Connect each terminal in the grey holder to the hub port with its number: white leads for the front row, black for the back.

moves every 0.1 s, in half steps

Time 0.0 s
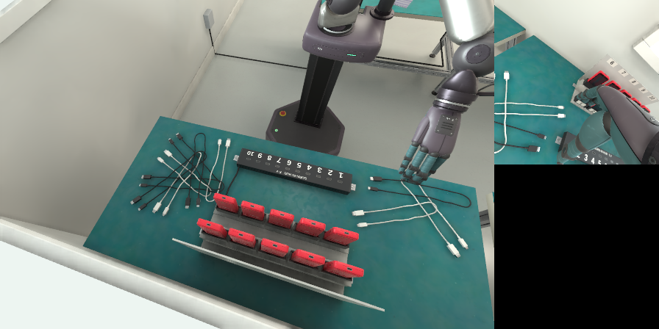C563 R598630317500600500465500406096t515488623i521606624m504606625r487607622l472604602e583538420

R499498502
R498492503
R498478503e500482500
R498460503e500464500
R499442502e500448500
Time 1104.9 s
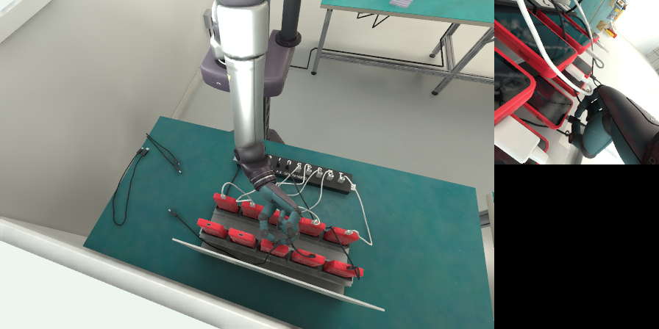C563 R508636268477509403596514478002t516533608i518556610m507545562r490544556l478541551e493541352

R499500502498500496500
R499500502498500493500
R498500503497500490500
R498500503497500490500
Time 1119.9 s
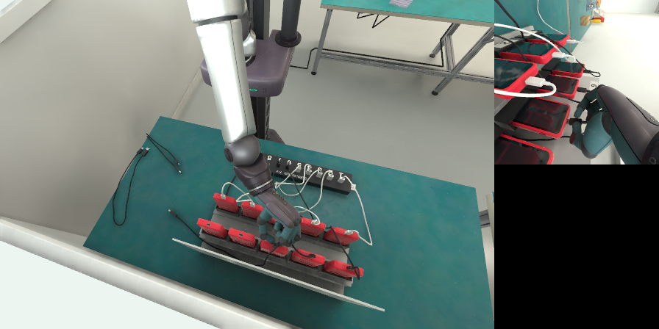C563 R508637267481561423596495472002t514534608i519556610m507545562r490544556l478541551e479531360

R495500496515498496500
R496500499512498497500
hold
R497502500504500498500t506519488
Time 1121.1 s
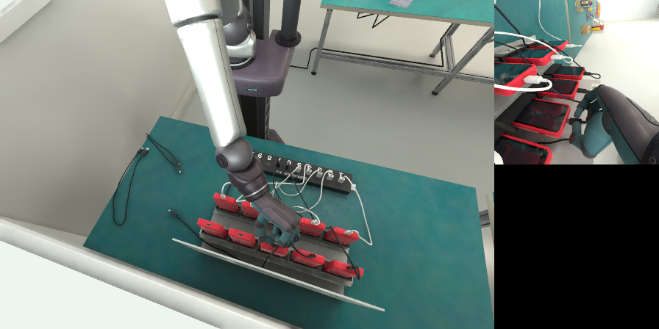C563 R508637267488567427598495479002t515534607i519556610m507545562r490544556l478541551e470532360

R497504500501502496500
R497504500500514497500
R499504502500522497500t506519490i504481486
R500504500500526500500
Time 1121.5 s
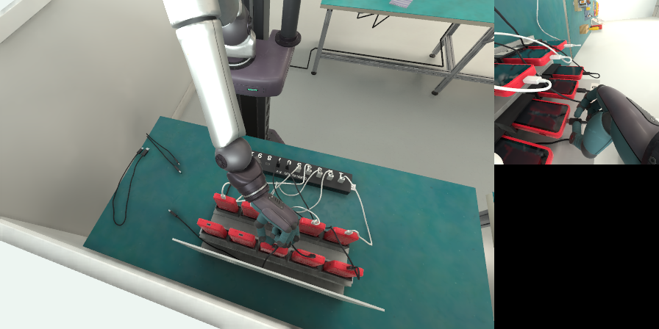C563 R507637267486567427597493476002t515534607i519556610m507545562r490544556l478541551e470532360

R500504500500526503500
R500504500501524506500
R500504500502518507500
R499504502502504504500
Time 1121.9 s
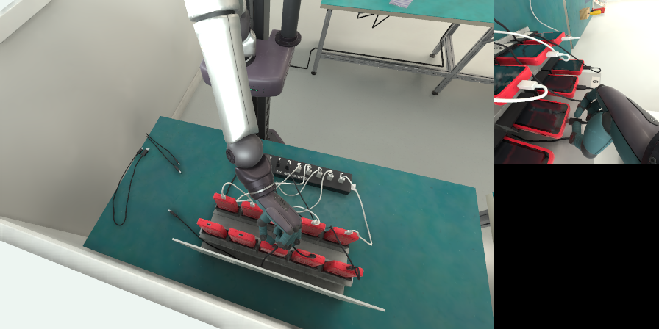C563 R507637266476567430593495464002t515534607i519556610m507545562r490544556l478541551e479531361

R498504503500492503500
R495504504500484500500
R495504504500482497500
R495504504500486497500
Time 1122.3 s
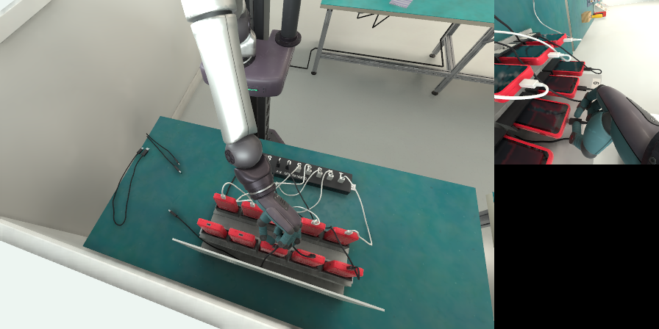C563 R507637267479567429595496469002t515534607i519556610m507545562r490544556l478541551e475531361

R496504502500490497500
hold
hold
hold
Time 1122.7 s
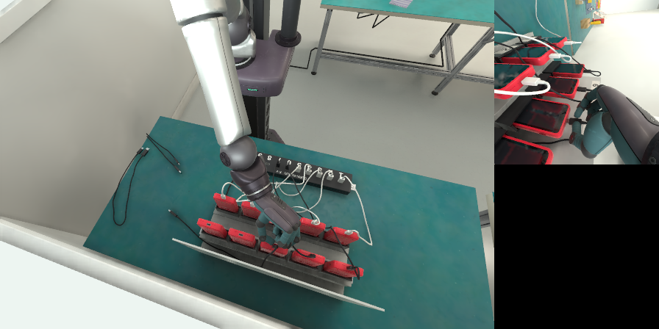C563 R507637267483567428596495473002t515534607i519556610m507545562r490544556l478541551e472532361

hold
hold
R499504502502498501500
R499502502502496501500
R499502502503494502500
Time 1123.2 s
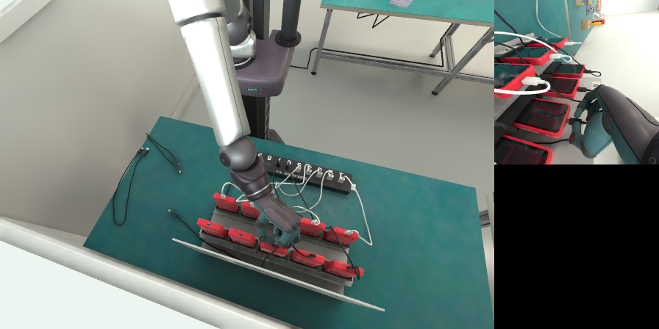C563 R507637267484568428596495474002t515534607i519555610m507545562r490544556l478541551e471532361

R499502502504494501500
R500502500504494501500
R500502500503494500500
R499502502502496497500
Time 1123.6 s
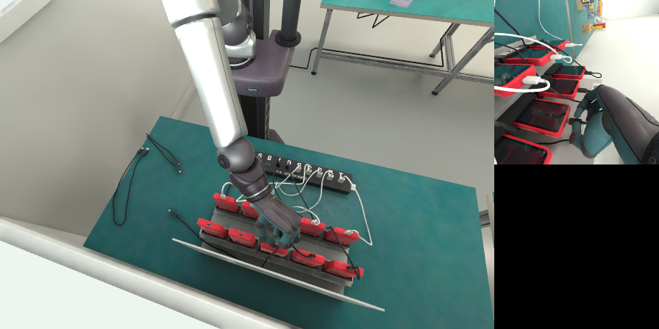C563 R508637266485569429597496477002t515534607i519555610m507545562r490544556l478541551e469532360

R499502502502496494500
R496502502500498490500e470512493
R496502502499500487500
R496504502499500487500
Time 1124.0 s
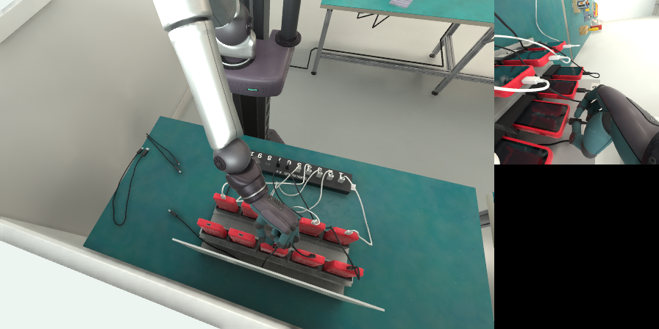C563 R507637266489570429597492477002t515534607i519555610m507545562r490544556l478541551e465533360

R496504502498500489500
R496504502499500492500
R498506503498500493500
hold
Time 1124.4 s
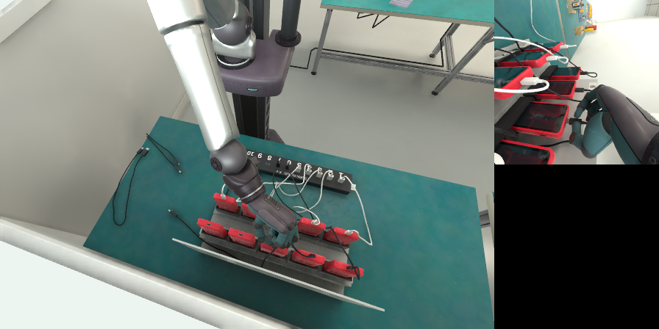C563 R507637266492570429597487477002t515534607i519556610m507545562r490544556l478541551e463534360

hold
hold
hold
R497504500504500498500
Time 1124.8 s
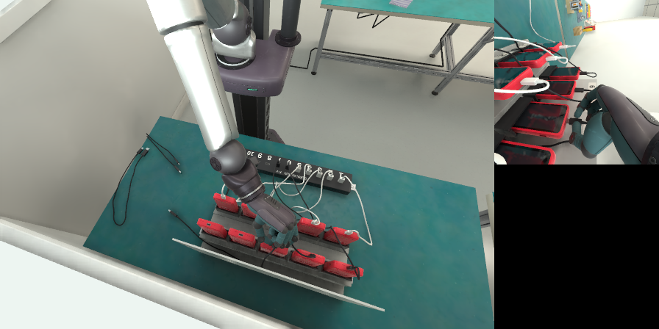C563 R507637267493569428596487477002t515534607i519556610m507545562r490544556l478541551e463534359

R497504500505498496500
R497504500504490501500
R499506502501484506500
R500506503497486510500
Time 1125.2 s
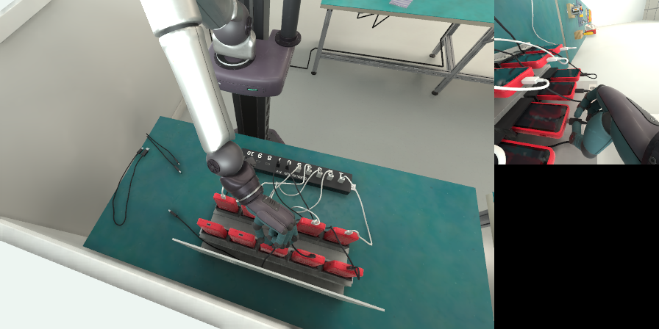C563 R507637266496570429598488482002t515534607i519556610m507545562r490544556l478541551e460535359

R502506504493494510500
R504506505490508507500
R504506505489520502500
R502506504488526496500
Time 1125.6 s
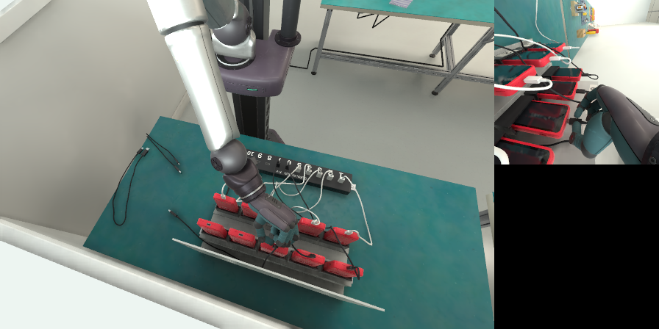C563 R508637267491567426597490479002t515534607i519555610m507545562r490544556l478541551e463534359

R499506502489524494500
R496506502492512491500t507519490
R493506502496498489500
R493504502501484488500
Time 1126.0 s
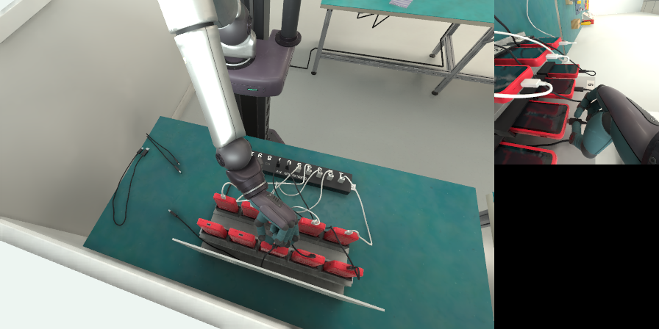C563 R507637267490564424595484474002t515533608i519555610m507545562r490544556l478541551e467534359

R494504501506474489500
R496504499510476493500e432526495
R494502498512482497500
R497504498513498502500
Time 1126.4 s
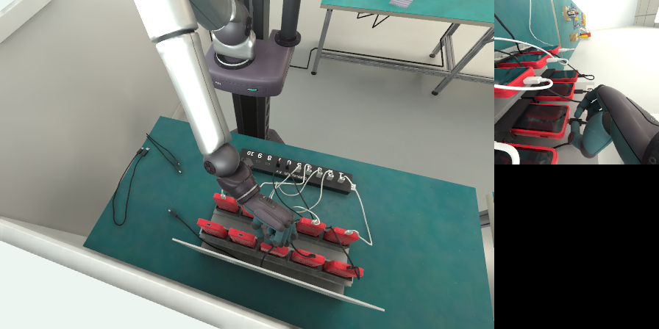C563 R507638267500568427597482484002t517533608i519555610m507545562r490544556l478541551e458537358

R501504498511510506500
R503506500502514507500
R502506504495510506500
R500506503494506505500
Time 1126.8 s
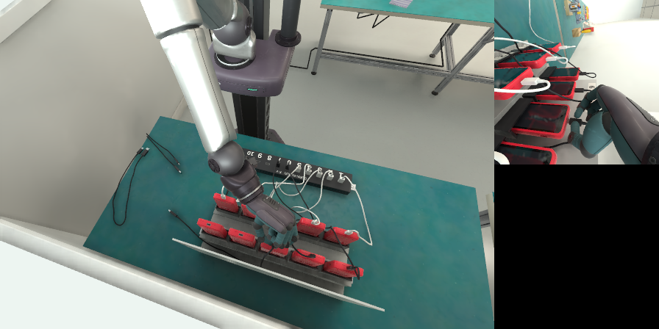C563 R507638267494569428597485478002t517533608i519555610m507545562r490544556l478541551e460536359

hold
hold
hold
hold
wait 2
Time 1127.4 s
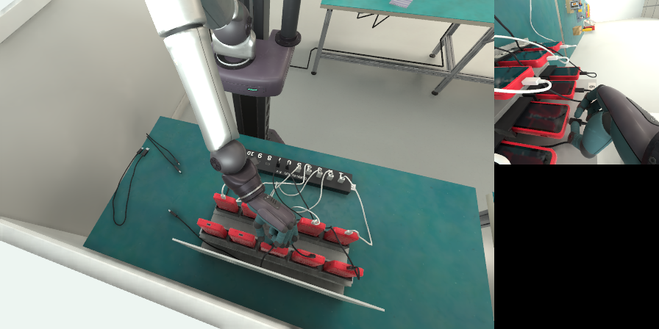C563 R507638267493568427596486478002t517533608i519555609m507545562r490544556l478541551e462535359

R499504502500498500500
R499504502503492500500
R499504502506486502500
R498504499508488503500
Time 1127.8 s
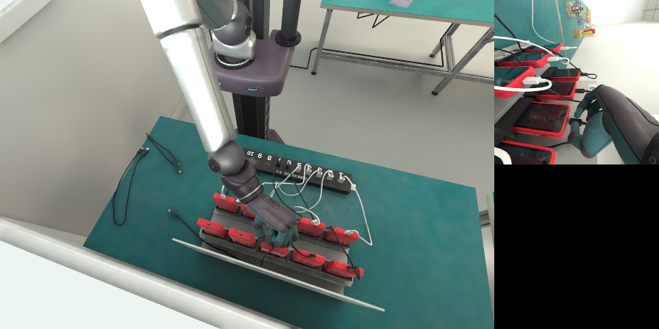C563 R507638267495569428597487481002t517533608i519555610m507545562r490544556l478541551e460536359

R498504499508496506500
R501506498506508509500
R504506501504516511500
R506508502500520510500
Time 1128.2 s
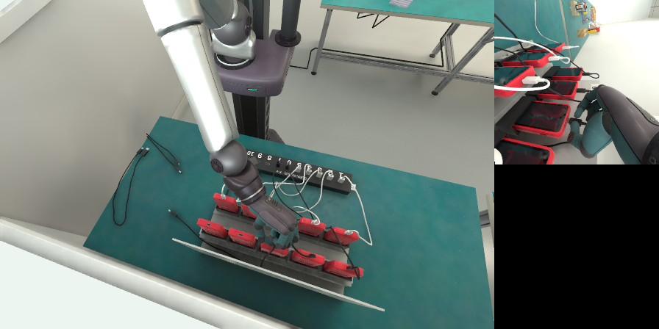C563 R507638266490571430597491478002t517533608i519555609m507545562r490544556l478541551e461535359

R503508502496518509500
R500508503491510506500
R499508504489498504500
R496508505488488499500
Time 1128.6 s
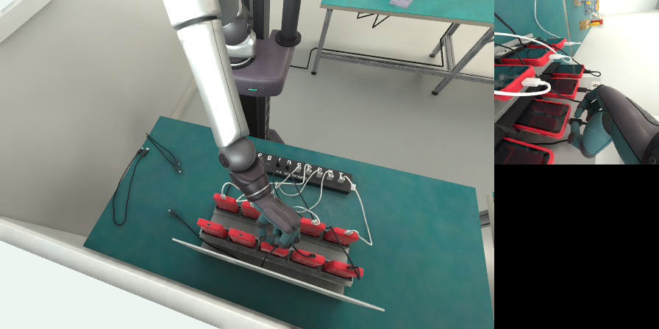C563 R508638266485567428596494474002t517533608i519555609m507545562r490544556l478541551e469533360

R494508505491480496500
R494508505493480492500
R495508504497486490500t503520489i504482487
R496508502503498490500
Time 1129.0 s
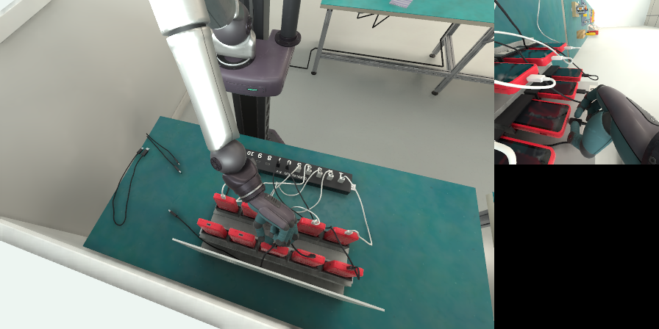C563 R507638267494565424598489483002t517533608i519555610m507545562r490544556l478541551e464535359

R497506500507508490500
R501504498507510498500
R501502498506508505500
hold
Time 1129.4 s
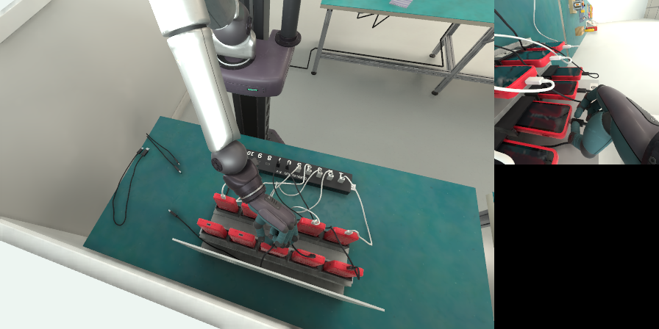C563 R507639267491568427597489478002t517533608i519555609m507545562r490544556l478541551e464535359

hold
hold
hold
hold
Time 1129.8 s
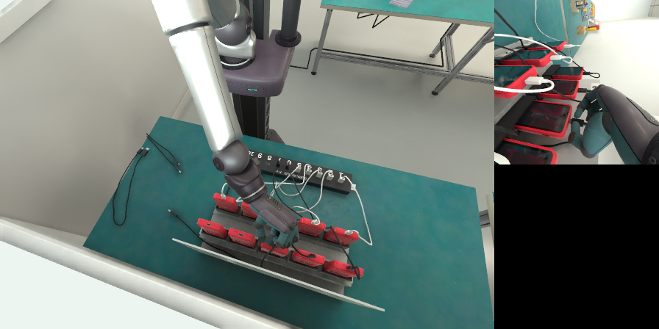C563 R507639267490568428597490477002t517533608i519555609m507545562r490544556l478541551e465534359

hold
hold
hold
hold
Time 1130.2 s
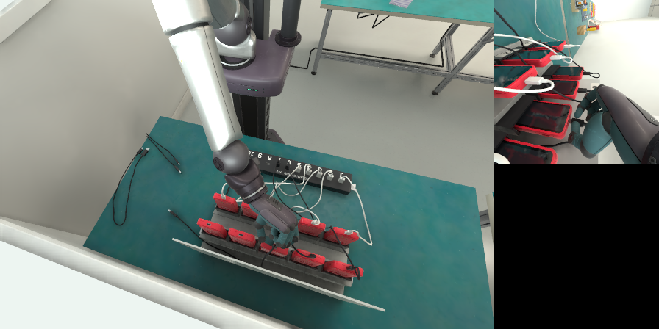C563 R507638267490568428597490477002t517533608i519555609m507545562r490544556l478541551e465534359

hold
hold
hold
hold
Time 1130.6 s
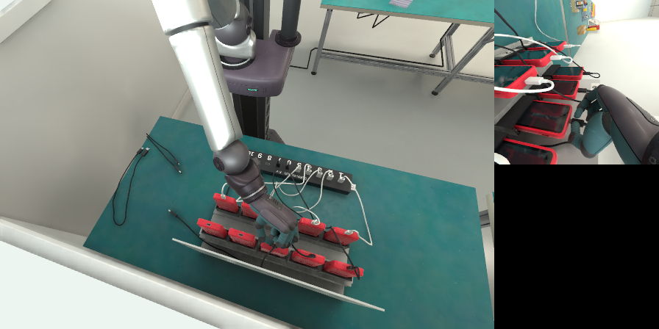C563 R507638267490568428597490477002t516533608i519554609m507545562r490544556l478541551e465534359

hold
hold
hold
hold
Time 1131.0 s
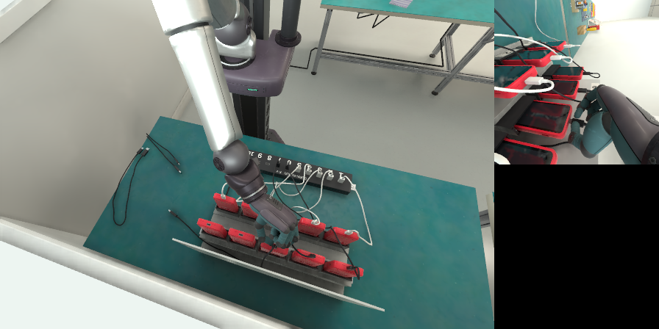C563 R507639267490568428597490477002t516533608i519554609m507545562r490544556l478541551e465534359

Rt504520487
hold
hold
hold
